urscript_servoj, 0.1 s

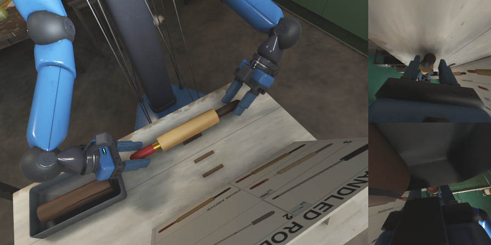R joints 28 14 65 43 -99 67, 468 -250 30, 5 73 -68, -100 8 2, 48. L joints -1 9 72 48 -81 -105, 489 46 30, 4 -73 -68, 99 -8 14, 48. Torso joints 759. Base. Camera 779 -218 541, -53 19 -83, 53 84 -14
servoj([0.4840, 0.2392, 1.1375, 0.7472, -1.7364, 1.1609]) # right
rq_move(125) # right
servoj([-0.0177, 0.1556, 1.2539, 0.8307, -1.4083, -1.8362]) # left
rq_move(124) # left
set_torso([0.759])
set_base([0.000, 0.000, 0.0000])

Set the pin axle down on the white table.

servoj([0.4864, 0.2266, 1.1905, 0.7517, -1.7672, 1.1867]) # right
servoj([-0.0177, 0.1461, 1.3013, 0.8265, -1.4335, -1.8085]) # left
set_base([0.000, 0.000, 0.0006])
